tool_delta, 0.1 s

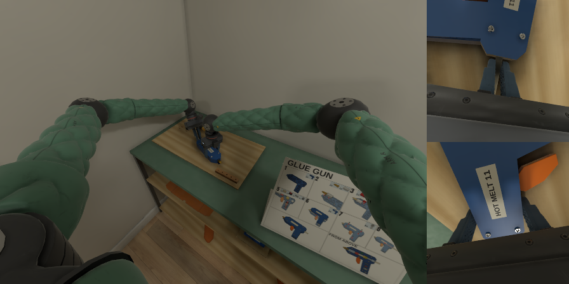R -8 647 653, 0 100 0, 83 0 56, 70. L -93 640 781, 28 87 -41, -83 0 -56, 10. Base. Head 20 40. Camera 1478, 0 65 76, 100 0 0

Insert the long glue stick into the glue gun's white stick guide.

R500500500500500500485 L500499500500500500515
